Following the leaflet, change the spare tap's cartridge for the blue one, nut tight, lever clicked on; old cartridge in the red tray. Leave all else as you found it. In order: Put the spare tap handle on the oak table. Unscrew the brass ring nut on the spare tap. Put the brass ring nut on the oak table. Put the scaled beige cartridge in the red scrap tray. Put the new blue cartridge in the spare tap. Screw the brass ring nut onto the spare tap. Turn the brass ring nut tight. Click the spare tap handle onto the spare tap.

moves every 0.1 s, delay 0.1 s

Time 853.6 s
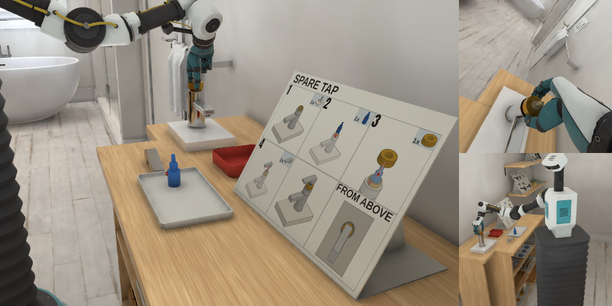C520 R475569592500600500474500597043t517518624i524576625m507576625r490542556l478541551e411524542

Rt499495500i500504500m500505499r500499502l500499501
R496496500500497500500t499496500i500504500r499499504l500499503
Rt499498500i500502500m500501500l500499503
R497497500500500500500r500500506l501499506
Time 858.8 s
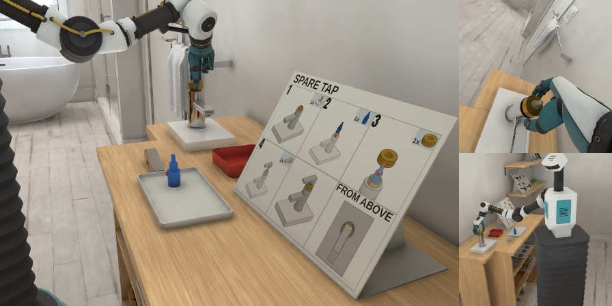C520 R475569592500600500500500600054t515512624i523581625m507581626r491540564l479540556e407533535

R498498501500548500500
R498499501500553500500l500500502
R498499500500556500500
R498499500500559500500
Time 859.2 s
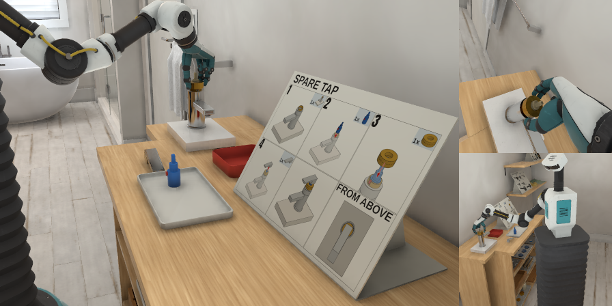C520 R475569592499600500562501578053t515513625i524581625m507581626r491540565l478540558e398545532

R499498501499561500500
R499498501499562500500
R499498501499562500500
R498499500498560500500
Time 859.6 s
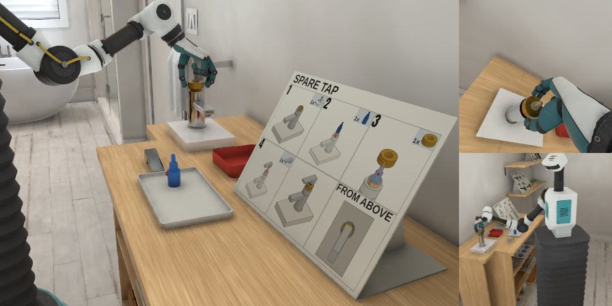C520 R475569592499600501600501506053t515513625i524581625m507581626r491540565l478540559e389548547

R498498500498557500500
R498498500498552500500t500505500i500495500m500495500
R498497500499544500500
R497497500499534500500t500505500i500495500m500495500
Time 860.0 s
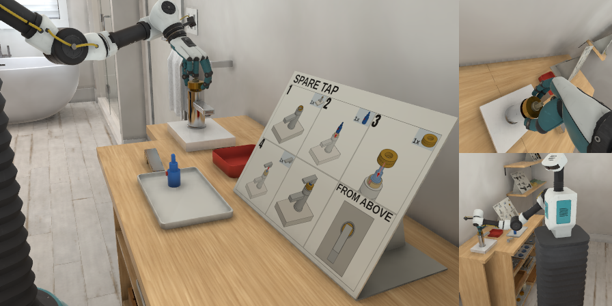C520 R475569592500600501575501434051t515514625i524580626m507580626r491540565l478540559e391536564

R498497499499511500500t500502500i500499500m500499500
R498498499500486500500t501512498i499495499m500495498r499500499l501500499
R498498499500466500500t502523495i499490498m499489497r500500497l501500497
R498498499500457500500t501528493i499487497m499487496r500500497
